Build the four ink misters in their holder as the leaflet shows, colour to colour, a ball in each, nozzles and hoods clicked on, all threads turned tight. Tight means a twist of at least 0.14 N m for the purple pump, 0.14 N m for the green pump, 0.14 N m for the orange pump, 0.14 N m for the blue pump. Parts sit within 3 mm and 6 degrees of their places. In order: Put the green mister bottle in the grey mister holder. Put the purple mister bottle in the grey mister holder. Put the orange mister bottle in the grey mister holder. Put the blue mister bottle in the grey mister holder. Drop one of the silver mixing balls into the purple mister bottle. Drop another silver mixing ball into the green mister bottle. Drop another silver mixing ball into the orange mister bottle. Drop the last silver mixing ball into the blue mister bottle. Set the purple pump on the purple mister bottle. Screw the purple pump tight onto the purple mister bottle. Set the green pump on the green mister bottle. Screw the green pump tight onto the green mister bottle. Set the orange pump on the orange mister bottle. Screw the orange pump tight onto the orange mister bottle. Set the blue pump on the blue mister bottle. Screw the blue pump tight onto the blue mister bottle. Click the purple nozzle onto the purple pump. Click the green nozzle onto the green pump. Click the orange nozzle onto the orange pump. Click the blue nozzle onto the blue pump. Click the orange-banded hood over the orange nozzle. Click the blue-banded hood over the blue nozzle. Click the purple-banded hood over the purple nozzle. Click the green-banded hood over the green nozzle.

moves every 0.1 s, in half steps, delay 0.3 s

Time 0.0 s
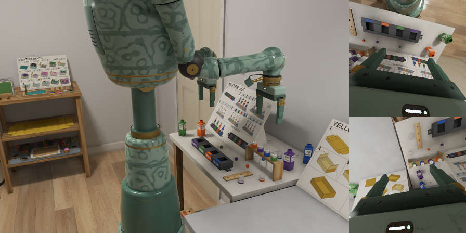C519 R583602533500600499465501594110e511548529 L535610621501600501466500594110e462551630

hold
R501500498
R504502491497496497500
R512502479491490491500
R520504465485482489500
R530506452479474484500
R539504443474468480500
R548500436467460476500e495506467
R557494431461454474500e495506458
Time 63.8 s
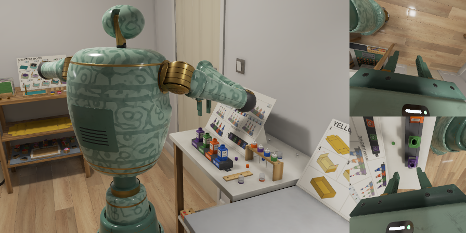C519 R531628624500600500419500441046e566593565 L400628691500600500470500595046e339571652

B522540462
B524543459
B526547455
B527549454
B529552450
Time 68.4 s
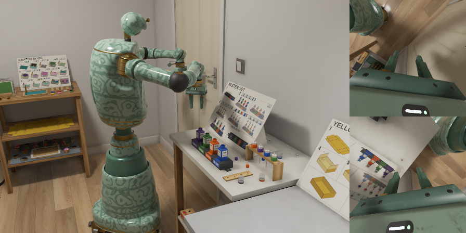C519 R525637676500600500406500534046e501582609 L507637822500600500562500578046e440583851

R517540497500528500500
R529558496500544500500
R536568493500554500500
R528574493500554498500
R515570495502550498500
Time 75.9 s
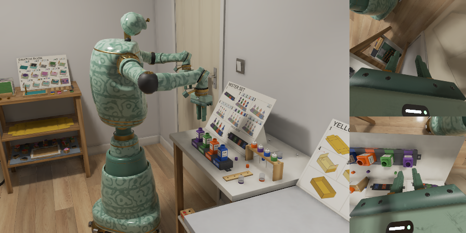C519 R527635625500600500441500581023e469575583 L522637786507596473569515571043e459593842

L543498394477506493500
L544498392474506495500
L543498394474506495500
L543496396474506495500
L543496394474506495500
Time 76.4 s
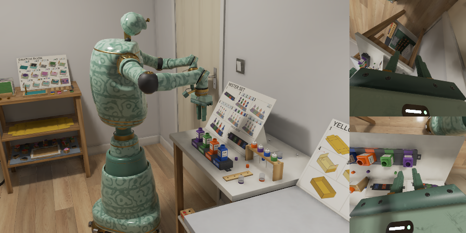C519 R527635625500600500441500581023e469575583 L533637757508587451574527561043e473602828

L541498394474506497500
L541498396476506497500
L543496396476506497500
L543496396474506499500
L541498398476506499500
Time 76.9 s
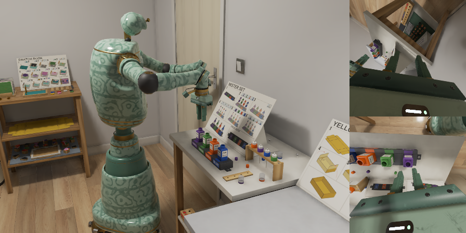C519 R527636625500600500441500581023e469575583 L545636726505572431579540547043e484609808

L540498400476504499500
L535496417480504500500
L525498436486502499500
L516498460492500498500
L509500477494500499500
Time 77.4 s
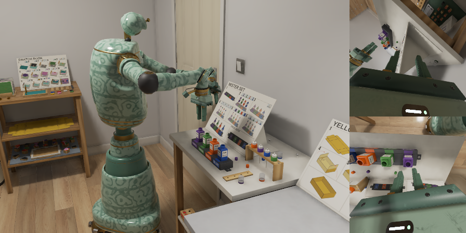C519 R527636625500600500441500581023e469575583 L555635700499556417580549533043e491610783

L505510476
L503522466
L500526459
L499524463
L500520471
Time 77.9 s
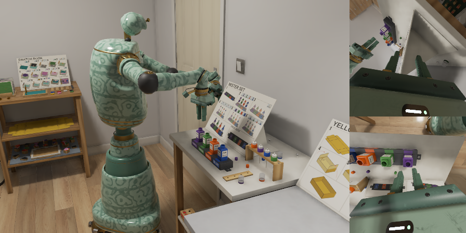C519 R527636625500600500441500581023e469575583 L556637692499553415581550531043e493608773

L498514479
L498506489
L499502496
hold
hold
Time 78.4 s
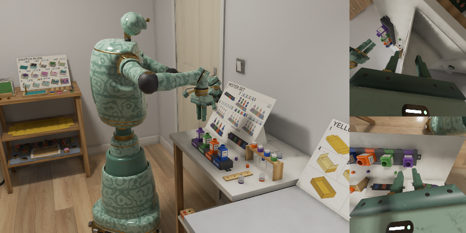C519 R527636625500600500441500581023e469575583 L556642685499553415581550531043e492607766

hold
hold
L500498502
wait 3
L500498500500500500460
L500498500500500500460
L498498500500500500460
hold
hold
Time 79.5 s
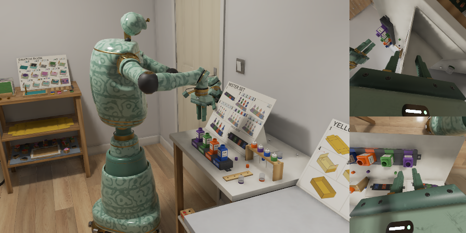C519 R527636625500600500441500581023e469575583 L556642685500553415581550531026e493607765

hold
L498502502
L493500503502496502500
L485500505502494502500
L475500505502492502500
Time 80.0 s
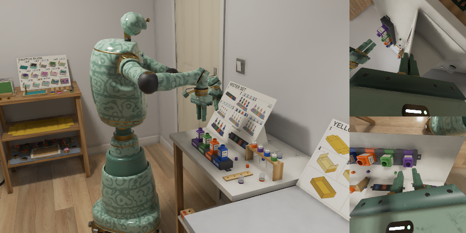C519 R527636625500600500441500581023e469575583 L556641685500552415581550530003e492607766

L466500508502490502500
L455500509502490502500
L445500510502488502500
L439500508502488502500
L433500509502488502500
